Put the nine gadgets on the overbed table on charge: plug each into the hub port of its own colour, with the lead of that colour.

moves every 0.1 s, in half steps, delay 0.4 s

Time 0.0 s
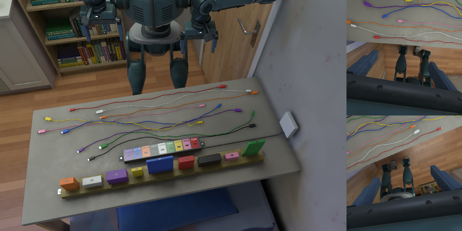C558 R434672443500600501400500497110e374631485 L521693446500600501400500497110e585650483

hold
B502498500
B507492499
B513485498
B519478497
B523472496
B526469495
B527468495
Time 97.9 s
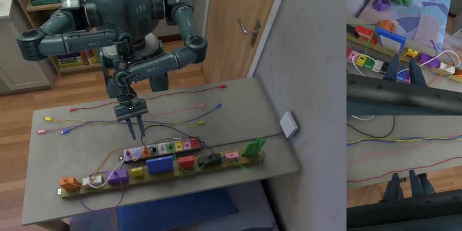C558 R454720431503598483402500482023e381658418 L467717363524573435406499465023e518678436

hold
hold
hold
R492502500503494503500 L506502503507506496500
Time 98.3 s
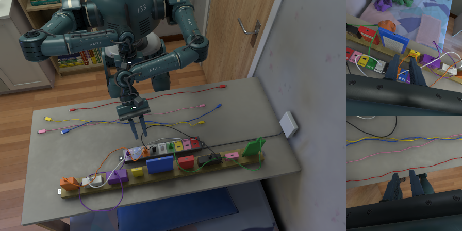C558 R454720431503598483402500482023e381658418 L467717363524573436406499465023e519678436

R480502496508490506500 L514504509513514494500
R461504492512486511500 L526506517519520491500
R444508489512482513500 L536510524525524488500
R428510487512482513500 L545512532526524487500
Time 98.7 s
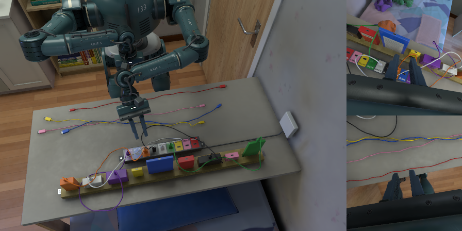C558 R454720431503598483402500481023e381658418 L468717363524573436406500465023e519678436

R420512486515482513500 L549514536526524487500
R417514486515480513500 L552516536526524487500
R417514486515480513500 L554518535526524487500
R417514486512482513500 L554518535525524488500e543494520
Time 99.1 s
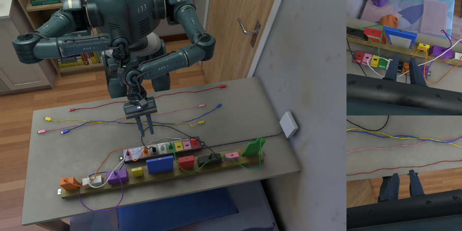C558 R445721429497600491405494469023e375661418 L474719367520581444403511481023e525678438

R417514486512482513500e442512526 L553518538526524487500
R417514486513482515500e443510527 L552518536526524487500
R417514483515480513500 L551520535526526487500
R419516485515480513500 L552522534526524487500
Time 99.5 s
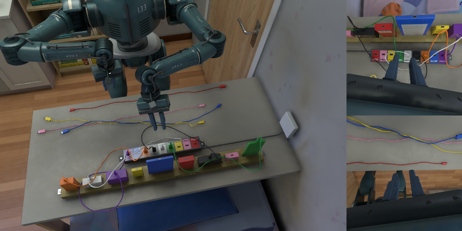C558 R427724426488599501411490455023e360666421 L485722375519588457403522502023e535678442

R419516485512482513500 L552522536526524487500
R419518485512482513500 L552522536526524487500
R419520485513480515500 L551522535526524487500
R420520486515480513500 L549526534525524488500
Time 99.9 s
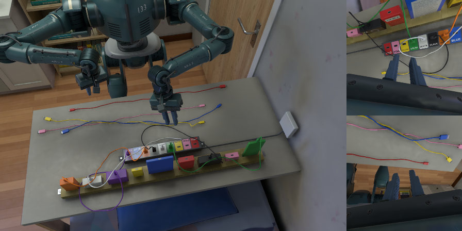C558 R409727422478597509420487442023e348669427 L497726383521593471408528526023e543677446

R420522486515482513500e470508527 L549528534526524487500
R420524486513482515500 L549530534526524487500
R421524485512480513500 L548530532526524487500
R423528486514480512500 L545534532526524487500
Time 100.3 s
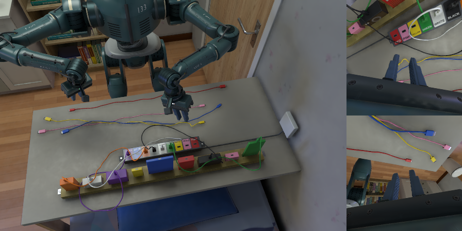C558 R391732419467593514431486429023e339673433 L508731391525596485417530548023e549678450

R424532485514482512500 L544536530526526487500e511506509
R426536486513482515500 L542540529525526488500e508508506
R430540485513480515500 L537544526525524488500e500508500
R440546487512480513500 L530548521526524487500e495514494
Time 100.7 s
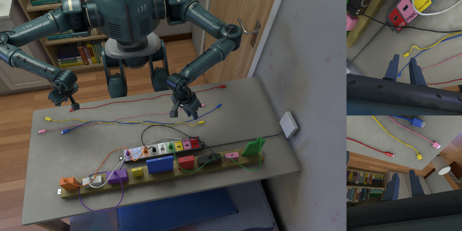C558 R374737416457588518443488419023e332676439 L518738398533595498430525567023e553680453

R451548491514480512500 L522544515526524487500
R466544493514480512500 L515540511526524487500
R480540496512482513500 L508534506523524487500
R492528497509484510500 L504524502520522490500
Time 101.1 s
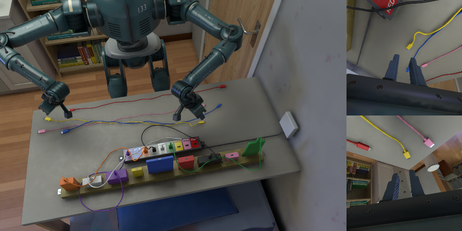C558 R358745413445581520456492411023e329679443 L527747405541591509447516583023e554682454

R499516499508488509500 L501514501517516492500
R501508501504492504500 L500506500509508495500
hold
R500500500
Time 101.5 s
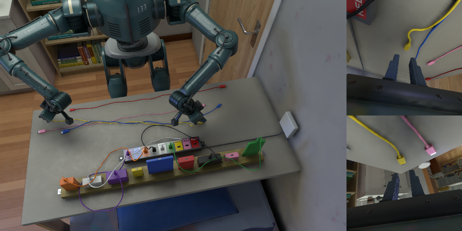C558 R351755411435574519469498405023e331682441 L530755406552584517464504593023e550686451

hold
hold
hold
R500512500 L500512500
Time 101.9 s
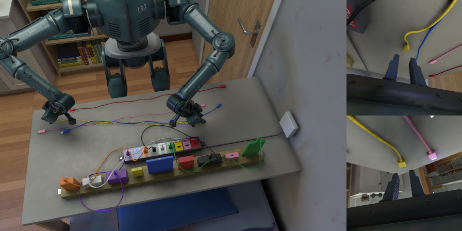C558 R351756411432571518474499403023e333683439 L530756406556581519469499595023e547687448

R500522500500502500500 L500522500
R500526500 L500528500
R500524500 L500524500
R500518500501502499500 L499516501500502500500
R500510500 L499508499
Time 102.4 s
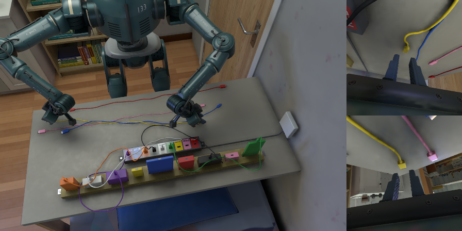C558 R351758411432571518474499404023e333684439 L530758407555581519469499595023e547687448

R500504500500500500500 L499504499
hold
hold
R500500500500500500477 L500500500500500500477
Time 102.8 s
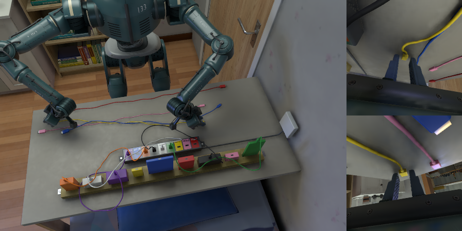C558 R351762411433572520472500404023e334686437 L530762407556581518470499595023e546690448

hold
hold
hold
hold
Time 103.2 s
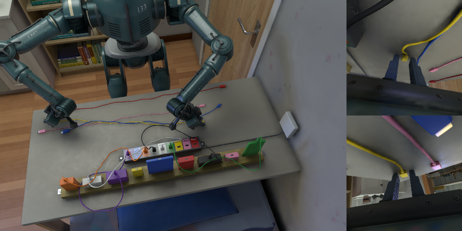C558 R351762411433571519472500404021e334686437 L530763406556581518470499595023e546690448

hold
R503490500 L501490504
R506476500 L501476507499500501500
R513452502496504496500 L504452513496496504500
R518430502492508491500e486470518 L505430517491490505500e533456521
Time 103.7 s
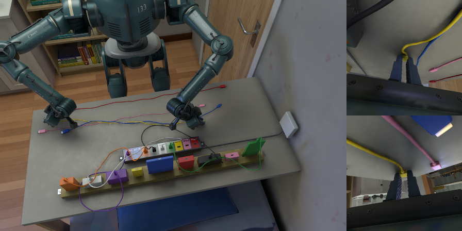C558 R351762411433571519472500404014e334686437 L530763406556581518470499595011e546690448

R523412498488510489500 L508412520487486509500
R529404496485512487500 L509402522484484509500e541428539
R531402493484512485500e489462518 L510400520483484510500e532414541
R536402489484512485500e499448511 L510402517483484510500e530426545
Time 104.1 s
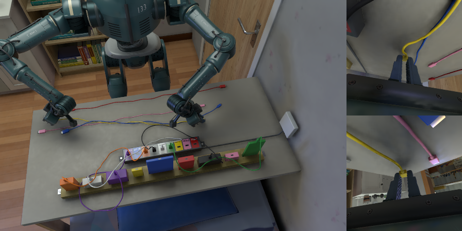C558 R353757411434573519471499404014e333684438 L530757408555582517469500595011e549687450

R539404483485512487500e508442503 L513406515484484512500e529448547
R544408477485512487500e517440498 L517408509484484512500e523446546
R550414468484512485500e523444493 L520412504484482509500e518452543
R554420462484512485500e530442489 L521418500484482509500e517468539
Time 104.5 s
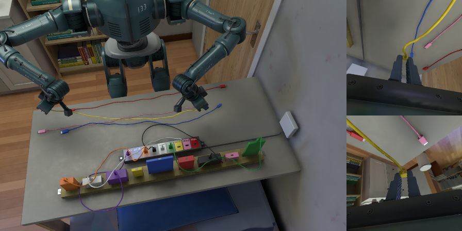C558 R359737411443581516463492407014e329676443 L532737412547587513459509591011e557672458

R560430453484512485500e539446481 L524430491483484510500e517480533
R565440444484512485500e544458474 L529442482483484510500
R568456435484512485500e548468470 L530454473483484510500
R571470430482512484500 L530466467483484510500
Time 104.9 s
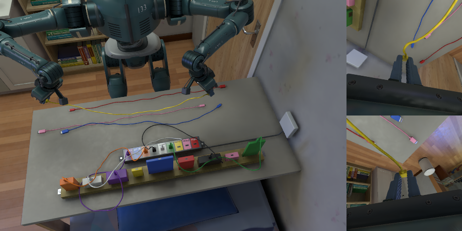C558 R368717406454588510454486412014e332664443 L535717415538592506447517583011e562661468

R571482427481512485500 L532480463481484509500
R573490426482512486500 L533490459481484509500
R576496426484510485500 L530494459483484510500
R578496429482510484500 L527492459483484510500
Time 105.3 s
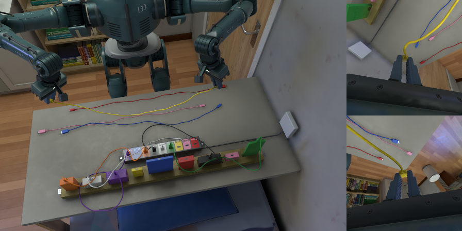C558 R382703394465593503444482419014e342654438 L541704411530595498435522573011e565658474

R582496436481512485500e561494472 L525490462483484510500
R586496440481512485500e565494473 L523490466481484509500
R592498449482512486500 L520488471480484510500
R594498455482512484500 L515486472481484512500
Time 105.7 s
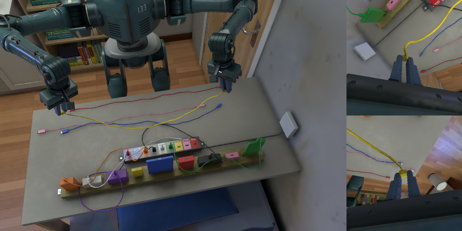C558 R399700378475597494435479427014e355652429 L548700403524596489425526561010e567659475

R599498464482510484500 L510482478483484510500
R602496472482510484500 L505482482483484510500
R605496485482512486500 L502480487483484510500
R605496494482512486500 L499478493483484510500
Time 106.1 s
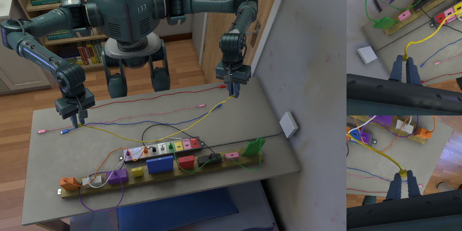C558 R418699365485597484426478436014e369651423 L553698395518596478416527548010e568660476

R606500501482512484500 L493476495481484509500
R605502505482512484500e559496503 L490476498483484510500
R606506509482510484500 L490476498481484512500
R606512512482510484500 L492476500481484512500
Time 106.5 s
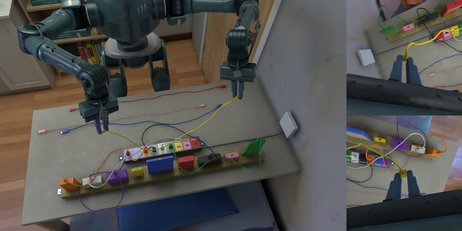C558 R440698359494596472418479446014e383652420 L554694391514594468409525533010e569661478

R601524516482512484500 L492476500483484510500
R597536517484512485500e561512507 L490474498483484510500
R588550520484512485500e558516507 L490474498483484510500
R580562522482512484500e551522505 L490476498483484510500
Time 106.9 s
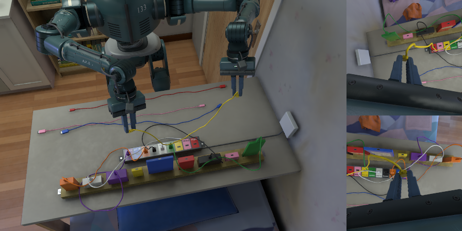C558 R463699361502592461412483456014e397652420 L552689390512589456404521518010e571662481

R567576526482510484500e541526503 L490478498483484510500
R555586525482510484500 L492478500483484510500
R546592523484512485500 L492480500483484510500
R540596523484512485500 L492482500483486510500
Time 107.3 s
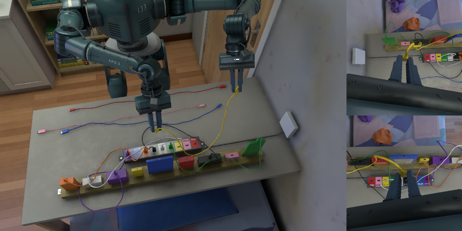C558 R484706364508586449406489466014e410656421 L551684390511584446401515504010e572662485

R530592518485510487500 L493486498484488509500
R523584514489508488500e524562500 L496488498488490508500
R514570509e516556499 L496492498493494504500
R507556505e513550499 L497494500
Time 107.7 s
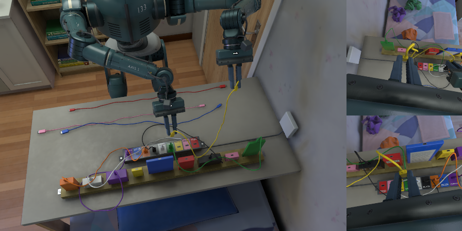C558 R497725370512577438403496476014e419663422 L549679389512577437401507490010e573662487

R504538502e501538499 L499496501
R501522501e494528497
R499510501
R500504500
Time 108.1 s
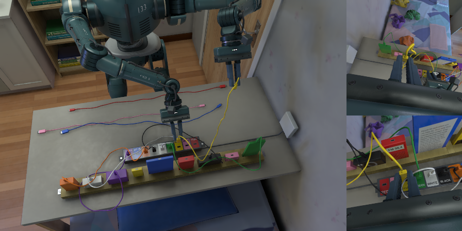C558 R502743373514571431402502482014e425675422 L547676389513571431402500482010e574663489

L500500500
hold
hold
hold
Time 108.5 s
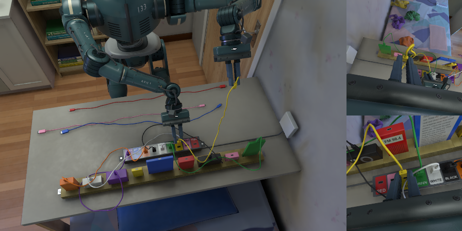C558 R502749373514571431402502482014e426682422 L547676389513571431402500482010e574663489

R500506500
R500514500
R500522500
R500526500
R500528500
R500530503503500500500
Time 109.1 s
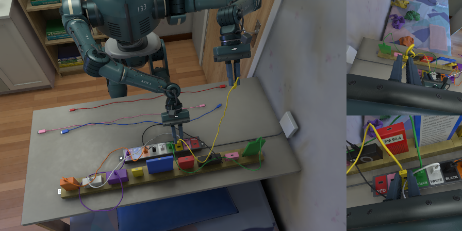C558 R503749373514571431402502482014e426682422 L547676389513571431402500482010e574663489

R498534504507500502500
R498536504
R498540504510500502500
R498544504
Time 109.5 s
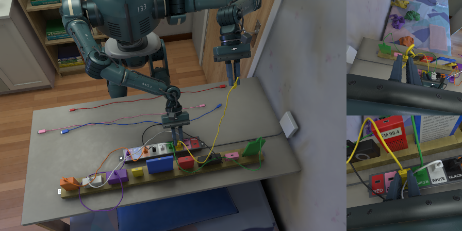C558 R503753373514571431402502482014e427685422 L547676389513571431402501482010e574663489

hold
hold
R498524504
R500506503511498501510e497488497
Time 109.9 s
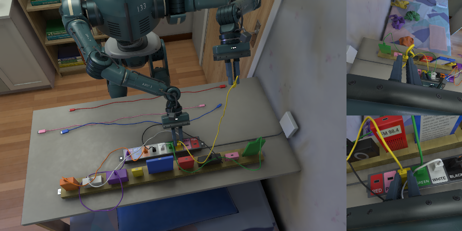C558 R503754373514570430402502482014e427687422 L547675390513571431402501482010e574662489

R500502503510500502509
hold
hold
hold
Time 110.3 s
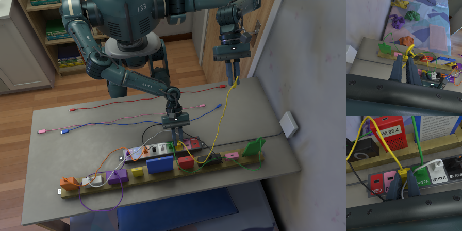C558 R503754373514571431402502482016e427687422 L547676390513571431402500482010e574663489

hold
R499498501
R498492510
R495484521 L499500499
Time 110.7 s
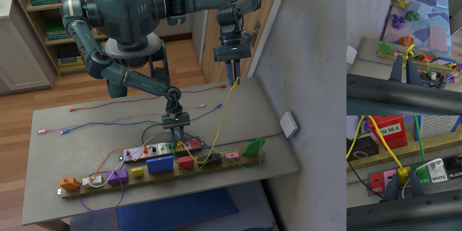C558 R503754374513574434402501482023e427685422 L547676389513571431402500482010e574663489

R491466538 L489502497
R488446549 L473502494
R483424553501500499500 L449502492
R478408550e468432494 L427504488
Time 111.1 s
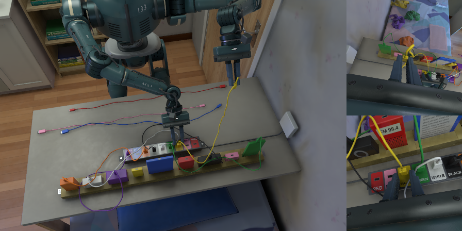C558 R502753375513574434402501482023e427684422 L547676389513571431402500482010e574663489

R461406538503500500500e455426495 L406508483
R441416524504500502500 L395510479e459466443
R416438509504500502500 L391510478
R400458499504500502500 L391510478
